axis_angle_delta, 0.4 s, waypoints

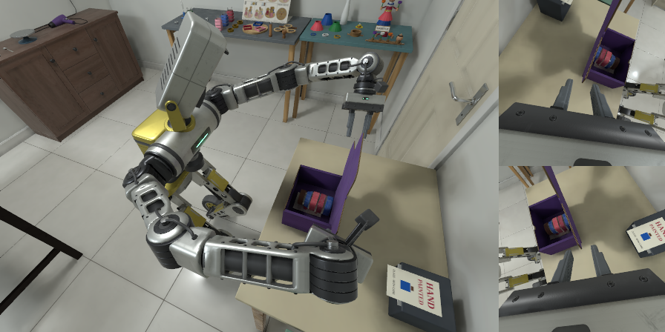R 592 -195 1002, 11 63 -77, 99 -17 0, 34. L 590 180 1002, 11 -63 -77, -98 -18 0, 34. Base. Camera 514 -449 1502, -29 58 -76, 92 40 -5

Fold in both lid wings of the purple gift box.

right position: -0.2 4.0 -4.6; rotation: -0.01 0.00 1.00 10.0; gripper: 3.0
left position: -0.2 -4.0 -4.6; rotation: -0.04 -0.01 -1.00 9.7; gripper: 3.0
base: 0.0 0.0 0.0
